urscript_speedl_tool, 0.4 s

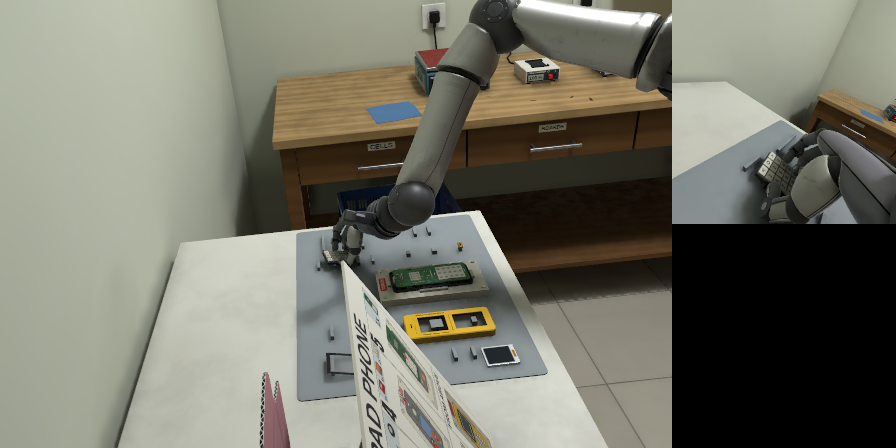R -52 586 899, -50 86 -7, -26 -7 96, 18, tips 14 18 91, 14 60 92, 5 37 62, -8 34 55. Base. Camera 1418, -5 50 87, 100 9 0

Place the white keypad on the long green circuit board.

speedl(in_tool([0.006, 0.000, -0.016, 0.00, 0.00, 0.00]), a=5)
rq_move(247)
set_thumb([0.002, 0.011, -0.001])
set_index([0.001, -0.009, -0.003])
set_middle([0.002, 0.000, -0.010])
set_ring([0.000, 0.002, -0.008])
set_base([0.000, 0.000, 0.000])
